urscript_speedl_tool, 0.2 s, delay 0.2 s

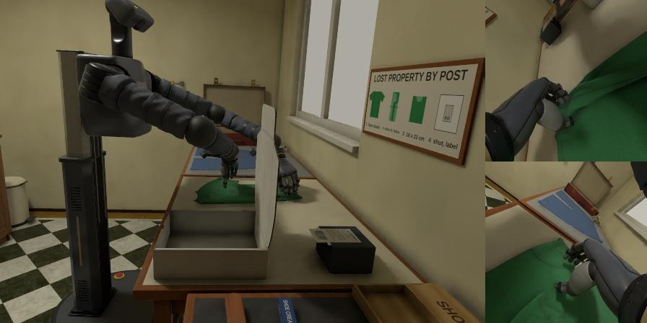R -58 410 1336, -1 97 24, -3 -24 97, 52, tips 15 14 125, 21 80 125, 4 80 125, -12 81 122, -27 83 109. L 193 414 1237, 18 98 0, -30 5 95, 32, tips 15 -23 124, 21 -70 125, 4 -70 126, -13 -71 122, -28 -73 109. Base. Camera 442, 1 23 97, 100 -5 0

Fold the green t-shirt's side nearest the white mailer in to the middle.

speedl(in_tool([0.000, 0.000, 0.000, 0.00, 0.00, 0.00]), a=5) # right
rq_move(116) # right
set_thumb([0.000, 0.000, 0.000]) # right
set_index([0.000, 0.000, 0.000]) # right
set_middle([0.000, 0.000, 0.000]) # right
set_ring([0.000, 0.000, 0.000]) # right
set_little([0.000, 0.000, 0.000]) # right
speedl(in_tool([-0.001, -0.001, 0.010, 0.00, 0.00, 0.00]), a=5) # left
rq_move(182) # left
set_thumb([0.001, -0.023, -0.007]) # left
set_index([0.000, 0.010, -0.003]) # left
set_middle([0.000, 0.014, -0.001]) # left
set_ring([0.000, 0.023, 0.000]) # left
set_little([-0.001, 0.025, 0.000]) # left
set_base([0.000, 0.000, 0.00])
